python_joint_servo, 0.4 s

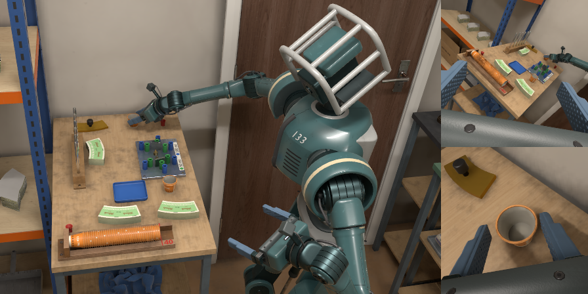R joints 19 65 -31 70 -150 27 50, 541 -635 43, 71 -38 -59, -47 -89 1, 60. L joints -8 44 65 128 -57 88 -13, 297 339 395, 60 -77 -20, -75 -63 20, 110. Torso joints 453. Base. Camera 554 1231 1287, -15 -79 -59, -99 14 7
right.servo_j([0.333, 1.133, -0.544, 1.217, -2.618, 0.474, 0.871])
right.gripper.move(0.060)
left.servo_j([-0.144, 0.766, 1.129, 2.241, -0.989, 1.534, -0.225])
left.gripper.move(0.110)
torso.move(0.453)
base.move(0.000, 0.000, 0.000)

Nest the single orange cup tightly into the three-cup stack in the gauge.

right.servo_j([0.345, 1.116, -0.550, 1.191, -2.618, 0.463, 0.857])
